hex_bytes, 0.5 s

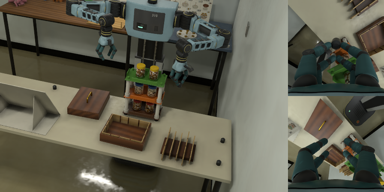R -143 907 1709, 1 100 -1, 86 0 52, 38, tips 19 -27 131, 19 27 131, -19 27 131, -19 -27 130. L 277 955 1568, 0 100 0, -77 0 -64, 19, tips 19 18 131, 19 -18 131, -19 -6 127, -19 7 127. Base. Camera 1247, 5 56 82, 100 -9 0

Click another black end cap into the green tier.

BB9459A69809804A2DA7880080080080080080080080080080080080053FC4D5767F57F3571F4E800800800800800800800800800800800800800800800
